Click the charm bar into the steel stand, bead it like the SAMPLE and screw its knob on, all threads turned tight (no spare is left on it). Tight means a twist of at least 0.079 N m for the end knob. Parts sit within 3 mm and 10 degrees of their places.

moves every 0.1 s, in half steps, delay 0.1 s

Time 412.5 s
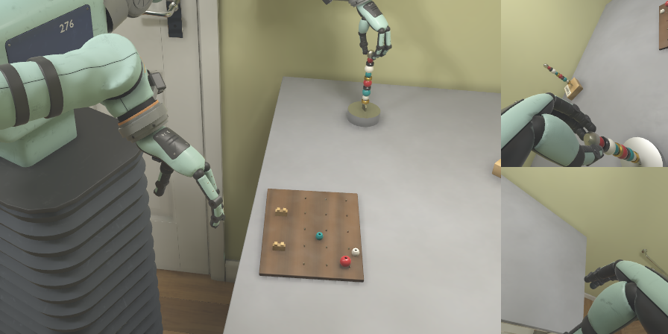C537 R481643424500600500582500443080t513490603i518589604m503590605e398595397 L577676597499600501416498555017t513476604i520446605m505446605e488623628

L497498495498400498500t500501500i500498500
L498498498498402500500m500499500
L500494502500398498500
L499494504501394496500
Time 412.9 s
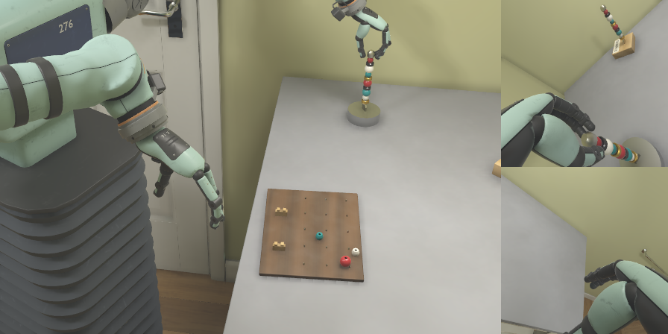C537 R482644423500600500582500443080t513490603i518589604m503590605e398595397 L577676597498600500402498481020t513477604i520444605m505444605e491613625

L500494502500392498500t499501500m500499500
L498494500502394500500
L496494497504404501500
L497494495504416501500i500499500
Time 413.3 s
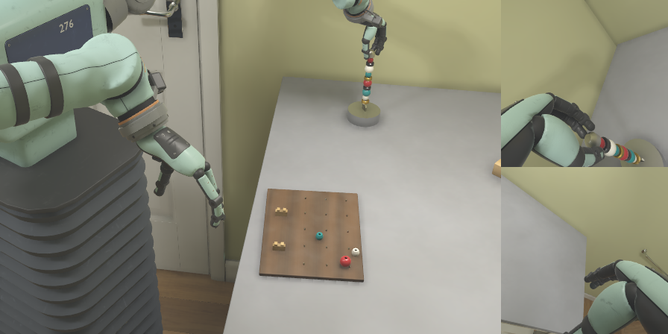C537 R482643424500600500582500443080t513490603i518589604m503590605e398595397 L577676598500600499439499421021t513478604i520444605m505444605e498624619

L497494495502446500500
hold
hold
hold
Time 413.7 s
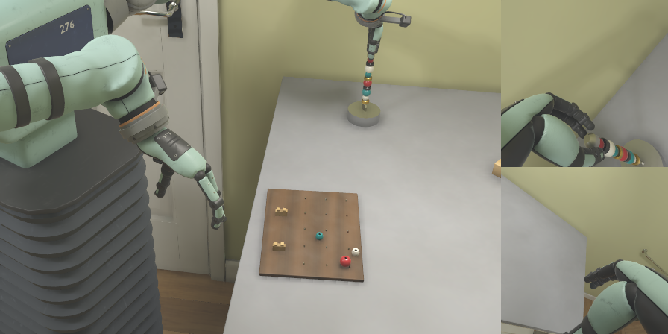C537 R482644423500600500582500443080t513490603i518589604m503590605e398595397 L577675597500600500475500403022t513478604i520443605m505443605e505628611

hold
hold
Lt500496500i500504500m500503500
Lt500495500i500505500m500504500
